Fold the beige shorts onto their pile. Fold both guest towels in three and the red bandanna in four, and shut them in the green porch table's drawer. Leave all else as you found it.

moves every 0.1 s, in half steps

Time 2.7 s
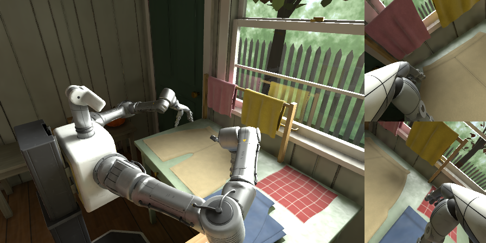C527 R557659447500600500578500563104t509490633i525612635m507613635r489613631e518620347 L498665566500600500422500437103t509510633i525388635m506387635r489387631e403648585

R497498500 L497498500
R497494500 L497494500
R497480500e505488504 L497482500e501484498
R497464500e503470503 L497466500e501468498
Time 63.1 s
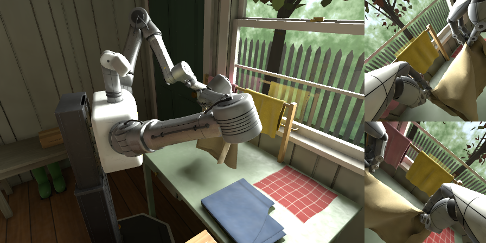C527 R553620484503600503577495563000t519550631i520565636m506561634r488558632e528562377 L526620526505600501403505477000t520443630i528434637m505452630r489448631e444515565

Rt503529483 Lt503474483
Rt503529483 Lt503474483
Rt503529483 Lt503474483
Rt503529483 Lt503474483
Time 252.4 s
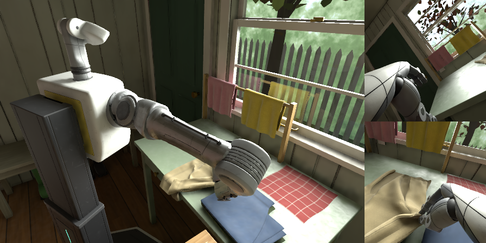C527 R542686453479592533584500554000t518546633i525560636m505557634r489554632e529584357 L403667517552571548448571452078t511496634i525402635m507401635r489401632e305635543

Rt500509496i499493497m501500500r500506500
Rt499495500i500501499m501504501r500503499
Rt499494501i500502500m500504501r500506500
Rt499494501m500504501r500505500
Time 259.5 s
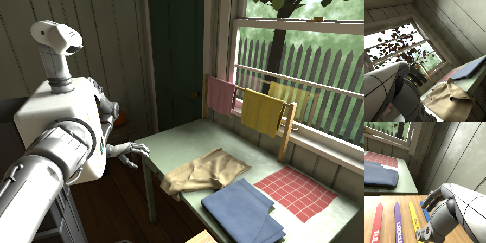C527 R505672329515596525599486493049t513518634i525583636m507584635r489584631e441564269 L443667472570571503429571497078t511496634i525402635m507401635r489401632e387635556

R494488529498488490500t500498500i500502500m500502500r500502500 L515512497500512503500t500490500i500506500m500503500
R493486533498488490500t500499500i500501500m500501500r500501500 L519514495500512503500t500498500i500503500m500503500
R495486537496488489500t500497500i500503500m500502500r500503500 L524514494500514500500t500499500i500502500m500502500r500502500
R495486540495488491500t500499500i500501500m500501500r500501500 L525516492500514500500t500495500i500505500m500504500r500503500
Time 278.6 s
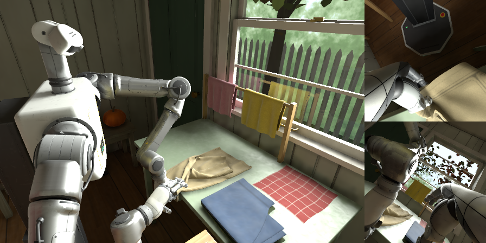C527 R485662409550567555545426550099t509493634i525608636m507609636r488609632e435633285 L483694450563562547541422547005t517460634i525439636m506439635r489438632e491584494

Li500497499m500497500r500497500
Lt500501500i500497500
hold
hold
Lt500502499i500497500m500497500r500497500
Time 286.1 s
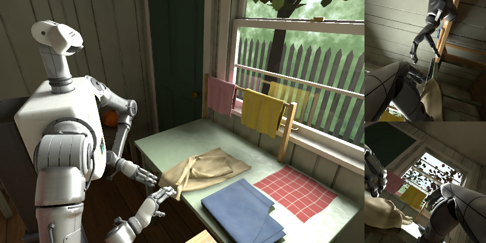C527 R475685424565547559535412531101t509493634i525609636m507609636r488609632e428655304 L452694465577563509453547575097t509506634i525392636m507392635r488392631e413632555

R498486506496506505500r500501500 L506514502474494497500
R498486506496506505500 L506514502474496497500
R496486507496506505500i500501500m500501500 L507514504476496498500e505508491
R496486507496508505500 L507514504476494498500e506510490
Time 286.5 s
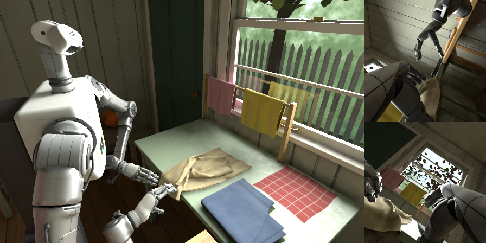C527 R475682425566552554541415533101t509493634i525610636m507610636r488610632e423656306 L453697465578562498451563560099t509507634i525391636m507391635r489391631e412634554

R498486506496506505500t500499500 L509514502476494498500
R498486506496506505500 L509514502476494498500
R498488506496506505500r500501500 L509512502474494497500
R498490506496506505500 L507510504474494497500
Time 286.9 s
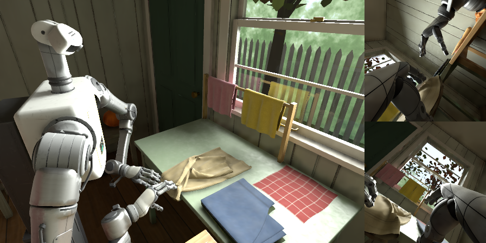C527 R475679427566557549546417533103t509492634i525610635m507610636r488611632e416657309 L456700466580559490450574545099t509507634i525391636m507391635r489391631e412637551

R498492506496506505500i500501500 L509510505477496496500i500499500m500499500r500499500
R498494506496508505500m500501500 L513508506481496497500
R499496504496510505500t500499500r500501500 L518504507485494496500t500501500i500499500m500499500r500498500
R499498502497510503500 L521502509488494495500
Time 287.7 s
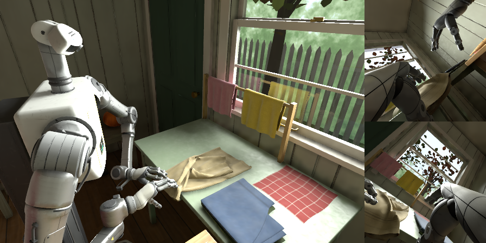C527 R475678429567564538555423531104t509491633i525609636m507612636r488612632e402661318 L464702470584551482452585521103t509509634i525389635m507389635r488388631e414641548

R499498502497510503500i500503499m500501500 L522502511488494495500t500502500i500499500m499499500r500498500
R499496502499510504500 L516502506488494495500r500499500
R499498502498508506500 L512500505490494497500m500499500
R499498502497506503500 L507498504494496498500i500499500
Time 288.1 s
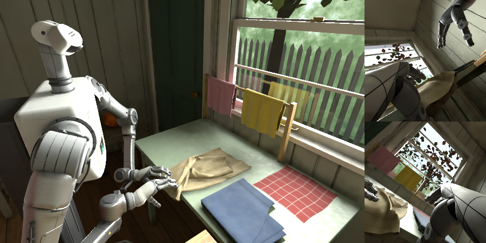C527 R475678429567567532560426529104t509490633i525610636m507613636r488613632e396662324 L469703472586547481455588511103t509510633i525388635m506388635r488387631e414643546

hold
hold
hold
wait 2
R498498496
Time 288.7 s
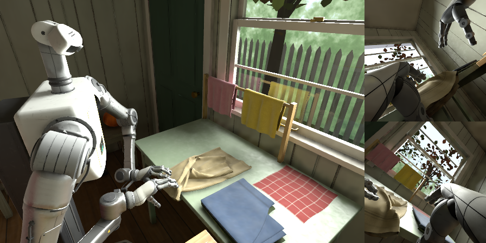C527 R475678429567567531561426528104t509490633i525610635m507613636r488613632e395662325 L469703472587546481455589510103t509510633i525389635m507388635r488387631e414643546

hold
hold
hold
L506500499
L514500502500500497500
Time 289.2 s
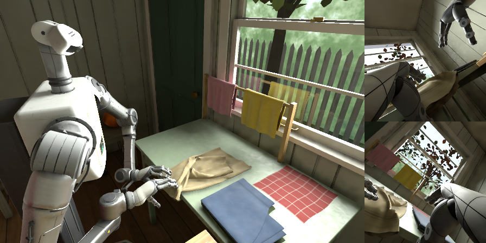C527 R475678429567567531561426528104t509490633i525610635m507613636r488613632e395662325 L469703472587546481455589510103t509510633i525389635m507388635r488387631e414643546

L522498505
L526496506
L526498506500500497500
L525498508
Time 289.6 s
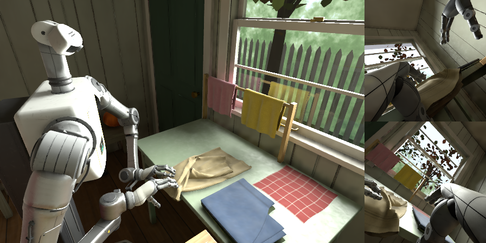C527 R475678429567567531561426528104t509490633i525610635m507613636r488613632e395662325 L475703474587545481456589510103t509510633i525389635m507388635r488387631e416643546

L522496505
L516496503500500497500t500499501i499500500m500501500r500501500
L507492501i499500500
L500488500t500497501i500499500r500501500
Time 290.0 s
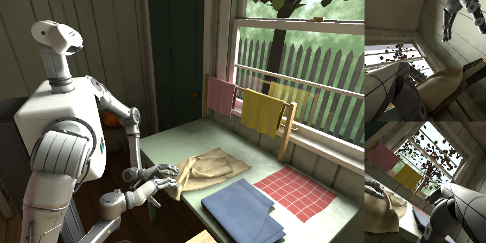C527 R475678429567567531561426528104t509490633i525610635m507613636r488613632e395662325 L479702475588543481458590509103t509510633i524389635m507388635r488388631e418642546

L497484500t500495501r500504500e506490505
L496484499t500490502i500503501m500502500r500505500
R500500497 L494486498t500497500i500501500m500503500r500502500
L493490496t500498500i500502500m500505500r500503500
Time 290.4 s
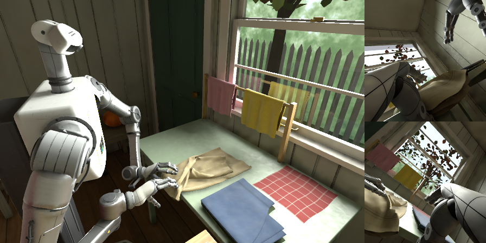C527 R475678429567567531561426528104t509490633i525610635m507613636r488613632e395662324 L478699475588543481458590509096t510503635i524391636m507390635r489392631e418640547

L491490495t500499499m500505500r500503500
L488490495t501497500i501499499m500505500r500505500
L488492495t501496500i501501498m500505500r500504500
L488492495t500496501i500496499m500501500r500502500
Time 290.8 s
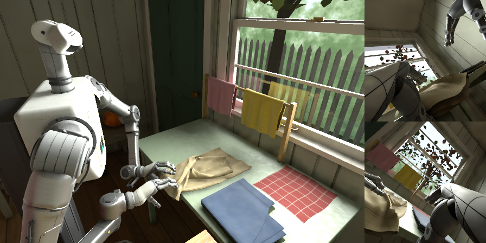C527 R475678429567567531561426528104t509490633i525610635m507613636r488613632e395662324 L476697474588543481458590510088t510501634i525397638m507397635r489397631e417640548

L490492497t501481501i500503500m500505500r500501500
L491494498t500499500i500496499m500503500r500503500
L491494498t499506499i500501499m500505500r500505500
L494492498i500503499m500505500r500505500
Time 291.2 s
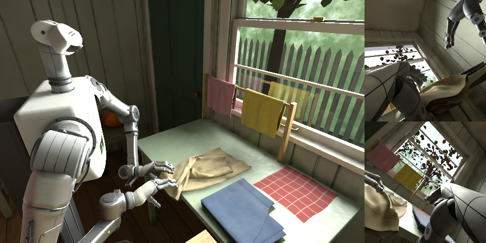C527 R475678429567567531561426528104t509490633i525610635m507613636r488613632e395662324 L474696474588543481458590509082t511497634i525395636m507401635r489400631e416639548

L493494496i500508499m500505500r500505500
L491494498i500509499m500505500r500505500
L491494498i500509500m500505500r500505500
L491494498i500504500m500505500r500505500
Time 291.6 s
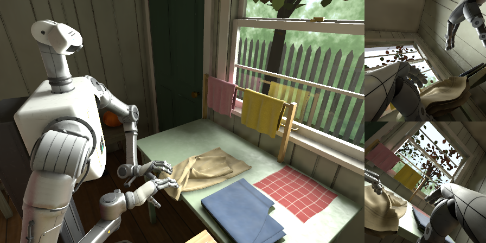C527 R475678429567567531561426528104t509490633i525610635m507613636r488613632e395662324 L473695474588543481458590509079t510501634i525405635m506407635r489406631e416639549

L493496499i500505500m500505500r500505500
L493496499i500505500m500505500r500505500
L494496498i500505500m500505500r500505500
L494498498i500505500m500505500r500505500
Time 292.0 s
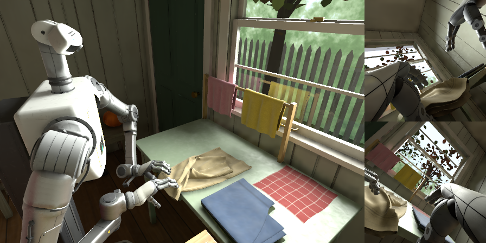C527 R475678429567567531561426528104t509490633i525610635m507613636r488613632e395662324 L472694474588543481458590509071t510501634i525413636m506414635r489413631e415639549

L493498499i500505500m500505500r500505500
L493496499i500505500m500505500r500505500
L494496498i500505500m500504500r500505500
L494498498t500495501i500503500m500501500r500505500
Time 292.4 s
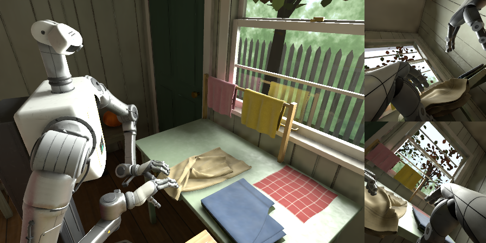C527 R475678429567567531561426528104t509490633i525610635m507613636r488613632e396662324 L470694474588543481458590509065t510501634i525419635m506421635r489420631e414639549

L493498499t501480501i500509499m500504499r500505500
L493498499t500498500i500503500m500503500r500502500
L494498498t500501499i500504500m500505500r500504500
L494498498t500502499i500504501m500504501r500505500
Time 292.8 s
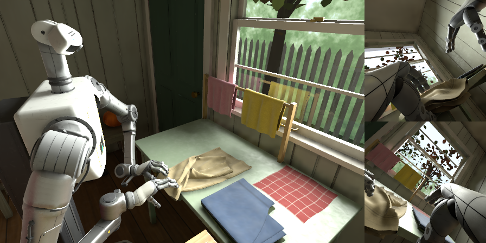C527 R475678429567567531561426528104t509490633i525610635m507613636r488613632e396662324 L469694474588543481458590509054t511495635i525425635m506424635r489424631e414639550

L494500501t501494499i500505500m500505500r500505500
L494500501t502491500i500506500m500505500r500505500
L496500499t502490500i500505500m500506500r500504500
L496500499t502489500i500505500m500505500r500505500
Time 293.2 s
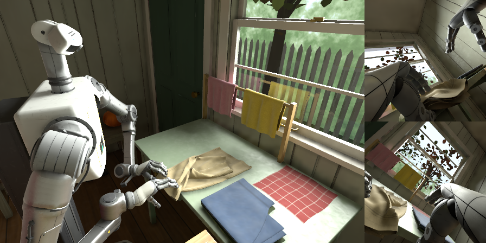C527 R475678429567567531561426528104t509490633i525610635m507613636r488613632e395662324 L469694474588543481458590509038t513486634i525432636m506431636r489431631e413639550

L496502499t502489500i500504500m500505500r500504500
L494502501t502489500i500504500m500505500r500504500
L496500499t502489500i500504500m500504500r500504500
L496500499t502489500
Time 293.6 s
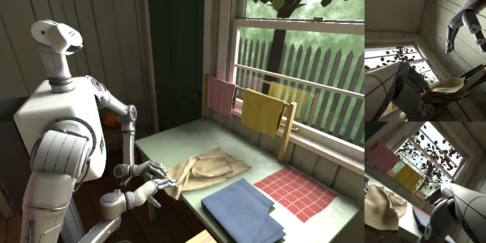C527 R475678429567567531561426528104t509490633i525610635m507613636r488613632e395662324 L468695474588543481458590509022t514475634i525437636m506437636r489436631e413639550

Lt501494500i500503500m500503500r500503500
Lt501495500i500506500m500506500r500505500
L497498497t501495500i500506500r500505500
Lt501494500i500507499m500506499r500506500
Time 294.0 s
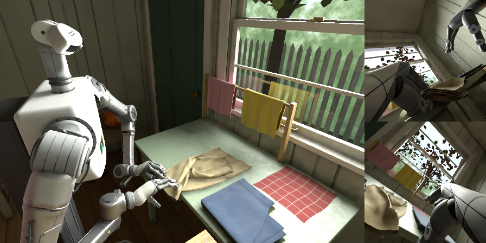C527 R475678429567567531561426528104t509490633i525610635m507613636r488613632e395662324 L468695474588543481458590509007t516466634i525443636m506442636r489442632e413639549

Lt501494500i500507498m500506499r500506500
L498500499t501493500m500506500r500506500
Lt501490497i498505498m500503498
L498498499t503473490i496514494m499508495
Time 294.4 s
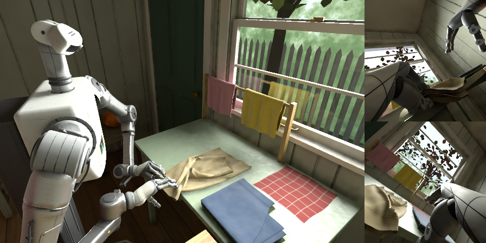C527 R475678429567567531561426528104t509490633i525610635m507613636r488613632e395662324 L467695474588543481458590509003t516465636i526445636m507445637r489448632e413640549

Lt505459480i493523489m499513492
Lt506456477i492525487m499515492
Lt506456477
Lt506456477
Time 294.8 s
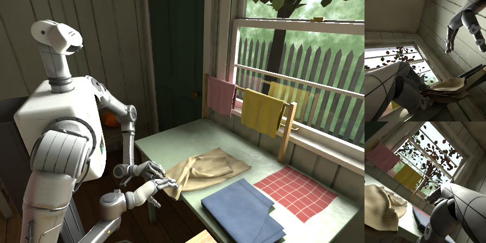C527 R475678429567567531561426528104t509490633i525610635m507613636r488613632e395662324 L467695474588543481458590509001t516463635i526446636m505445636r489449632e413639549

Lt506456477m500515492
Lt506456477
Lt506456477
Lt506456477
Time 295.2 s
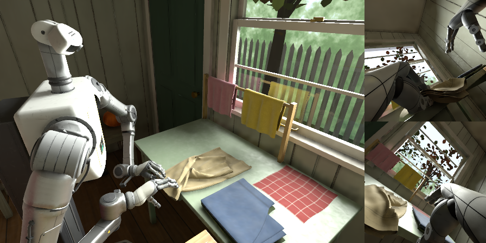C527 R475678429567567531561426528104t509490633i525610635m507613636r488613632e395662324 L467695474588543481458590509001t516463635i526446636m508445636r489449632e413639549

Lt506456477
Lt506456477
Lt506456477
Lt506456477
Lt506456477
R498500499501500498500 Lt506456477
R497506503503502497500 Lt506456477
R498512509502504494500 Lt506456477
R498518512502504494500 Lt506456477
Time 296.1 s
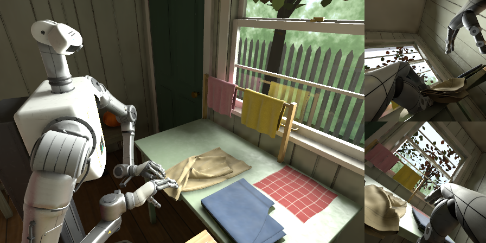C527 R475680430569565531560424527104t509490633i525610635m507613636r488613632e397662325 L467695474588543481458590509001t516463635i526446636m508445636r489449632e413639549

R497522513502502494500 Lt506456477
R497526516502502494500 Lt506456477
R497528516504504493500 Lt506456477
R497530519504504493500 Lt506456477
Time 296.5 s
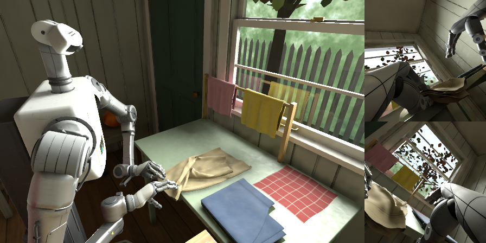C527 R475685434573561530556421523104t509490633i525610635m507613636r488613632e400665329 L467695474588543481458590509001t516463635i526446636m508445636r489449632e413639549

R499530520502504494500 Lt506456477
R499530520501504496500 Lt506456477
R499528517502504494500 Lt506456477
R499526517502502494500 Lt506456477
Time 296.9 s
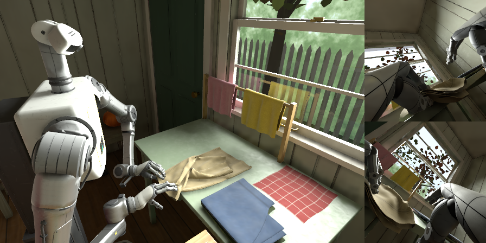C527 R475692438577557529553418520104t509490633i525610635m507613636r488613632e404668335 L467695474588543481458590509001t516463635i526446636m508445636r489449632e413639549

R503524518502502494500 Lt506456477
R506520518503502497500 Lt506456477
R509514518501502498500 Lt506456477
R512514517 Lt506456477
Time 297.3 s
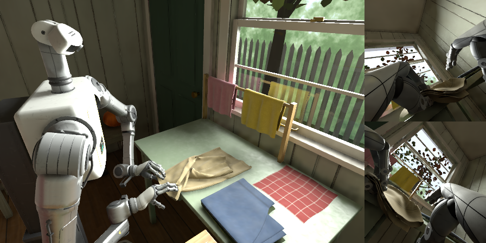C527 R477696442580553529550415518104t509490633i525610635m507613636r488613632e407670340 L467695474588543481458590509001t516463635i526446636m508445636r489449632e412639549

R515514520501500498500 Lt506456477
R515512520503500497500 Lt506456477
R516512518500502497500 Lt506456477
R514510517500502497500 Lt506456477
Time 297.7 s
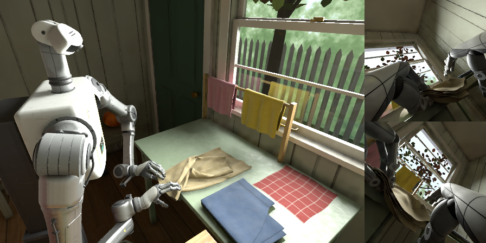C527 R480699446581552529549414517104t509490633i525610635m507613636r488613632e411672346 L467695474588543481458590509001t516463635i526446636m508445636r489449632e412639549

R513508516 Lt506456477
R510508513501500498500 Lt506456477
R508506512501500498500 Lt506456477
Lt506456477
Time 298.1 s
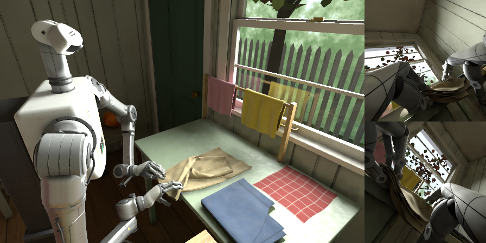C527 R483701451582550528547413516104t509490633i525610635m507613636r488613632e414673350 L467695474588543481458590509001t516463635i526446636m508445636r489449632e412639549

R500500500 Lt506456477
R498500499500500500500 Lt506456477
Lt506456477
R500498497 Lt506456477
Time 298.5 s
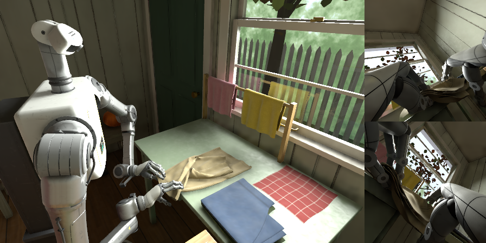C527 R483701451582550528547413516104t509490633i525610635m507613636r488613632e414673351 L467695474588543481458590509001t516463635i526446636m508445636r489449632e412639549

R506498502e498500506 Lt506456477
R515498507e503502513 Lt506456477
R521498512 Lt506456477
R526498516 Lt506456477
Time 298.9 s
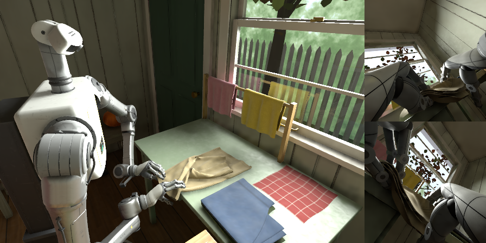C527 R486701453582550528547413516104t509490633i525610635m507613636r488613632e415673353 L467695474588543481458590509001t516463635i526446636m508445636r489449632e413639549

R527498517 Lt506456477
R526498516 Lt506456477
R521496512 Lt506456477
R517496511t500501501i500501500m500499500r500499500 Lt506456477
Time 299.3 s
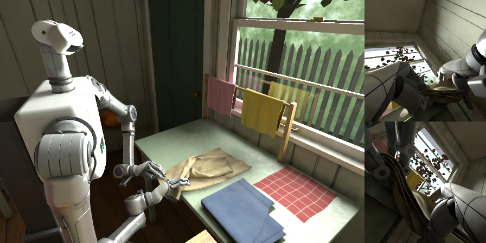C527 R492701457582550528547413516104t509490633i525610635m507613636r488613632e419674357 L467695474588543481458590509001t516463635i526446636m508445636r489449632e412639549

R509494505 Lt506456477
R501490498t500503501 Lt506456477
R497486495t500504501i500499500m500499500r500496500 Lt506456477
R495486496t500515503i500492502m500496500r500495500 Lt506456477
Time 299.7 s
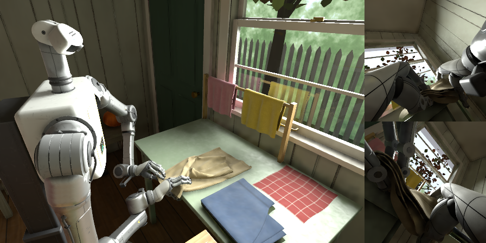C527 R493700457582550528547413516103t509492634i525611635m507612636r488612632e419674357 L467695474588543481458590509001t516463635i526446636m508445636r489449632e412639549

R494488495t500531503i499483503m500490500r500495500 Lt506456477
R492490494t500498499i500499500m500499500r501500500 Lt506456477
R492490494t498488497i501503498m500499500r500498500 Lt506456477
R491488495i501505498m500497500r500496500 Lt506456477
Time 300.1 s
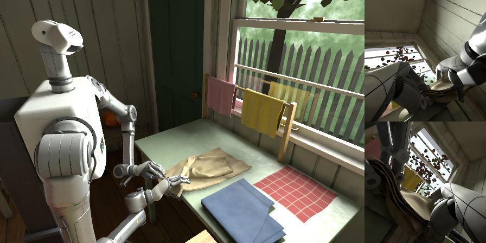C527 R492697456582550528547413516091t510499635i525604636m507607636r489607632e418674356 L467695474588543481458590509001t516463635i526446636m508445636r489449632e412639549

R490492494i500499499m500496500 Lt506456477
R491494492i500496500m500496500r500496500 Lt506456477
R492494494i500496500m500496500r500496500 Lt506456477
R492494494500498500500i500496500m500496500r500496500 Lt506456477
